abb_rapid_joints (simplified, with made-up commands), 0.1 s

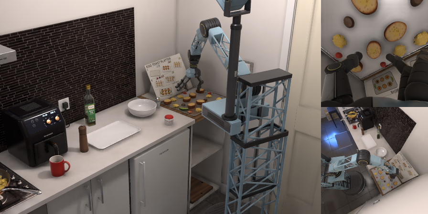R joints 2 55 -11 81 13 45 -89, 836 -131 77, 1 -1 -100, 33 94 0, 67, tips 0 -47 176, 30 122 159, 0 44 178, -30 122 159. Torso joints 655. Camera -1778 1578 1354, 80 -43 -42, -48 -88 0
MoveAbsJ [2.4,54.8,-11.3,81.2,12.7,44.7,-88.7], v10, fine, tool0;
g_MoveTo 67.3;
Set_thumb [0.0,-46.7,175.9];
Set_index [30.3,122.2,159.2];
Set_middle [0.0,43.9,178.4];
Set_ring [-30.3,122.2,159.2];
Set_torso [655.4];

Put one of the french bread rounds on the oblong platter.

MoveAbsJ [2.7,55.0,-11.2,81.5,12.7,44.3,-88.9], v40, fine, tool0;
g_MoveTo 67.7;
Set_thumb [0.0,-46.8,176.0];
Set_index [30.3,125.4,156.1];
Set_middle [0.0,44.1,178.8];
Set_ring [-30.3,125.4,156.1];
